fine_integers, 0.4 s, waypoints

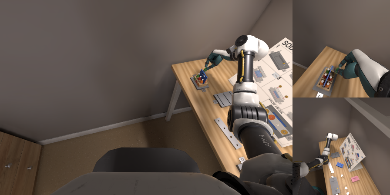R 614 -351 105, -3 32 -95, 97 24 5, 0, tips 15 38 125, 16 57 125, 6 44 71, -10 41 62, -21 39 57. Base. Camera 65 -5 615, 55 1 -84, 1 -100 0
61360,-35080,10547,-17776,-22845,-3436,0,1474,3774,12474,1591,5688,12548,630,4402,7055,-1033,4057,6246,-2146,3938,5650,0,0,0

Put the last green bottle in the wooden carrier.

61139,-34662,9726,-17601,-22653,-3090,0,1504,4159,12372,1624,5399,12465,624,4391,7031,-1000,4076,6301,-2104,3931,5679,6,-1,0
